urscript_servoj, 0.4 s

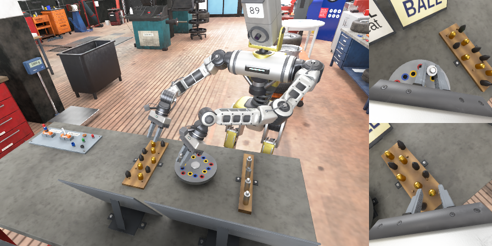R joints 35 46 -28 102 -145 83 40, 550 -335 65, 56 -12 -82, -21 -98 0, 39. L joints 74 -8 -67 48 -133 63 24, 635 -107 91, 51 -29 -81, -49 -87 0, 19. Torso joints 419. Base. Camera 1109 260 680, -67 -48 -56, -55 83 -5
servoj([0.6105, 0.8098, -0.4931, 1.7781, -2.5377, 1.4438, 0.6913]) # right
rq_move(164) # right
servoj([1.2844, -0.1373, -1.1728, 0.8327, -2.3176, 1.1035, 0.4163]) # left
rq_move(210) # left
set_torso([0.419])
set_base([0.000, 0.000, 0.0000])

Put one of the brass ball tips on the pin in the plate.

servoj([0.5674, 0.8024, -0.5070, 1.7483, -2.5674, 1.3783, 0.6957]) # right
servoj([1.2589, -0.1370, -1.1863, 0.8225, -2.3294, 1.0716, 0.4178]) # left
rq_move(255) # left
